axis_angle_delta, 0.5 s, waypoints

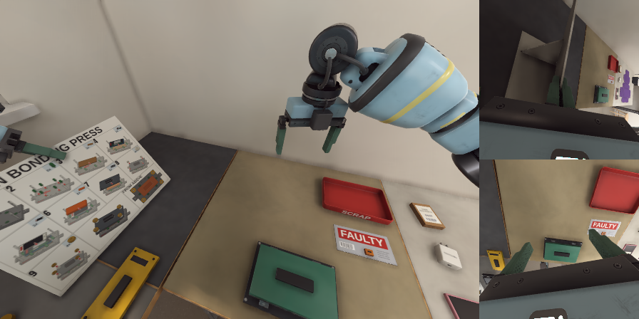R 520 -179 279, 0 0 -100, 0 -100 0, 110. L 567 466 242, 34 -61 -72, -36 -79 50, 3. Base. Head -3 41. Camera 190 -5 537, 75 -4 -66, -5 -100 0

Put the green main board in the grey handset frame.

right position: 0.1 0.1 0.1; rotation: 0.15 -0.98 0.14 0.1
left position: 0.1 -0.1 1.4; gripper: 0.3
base: 0.0 0.0 0.0
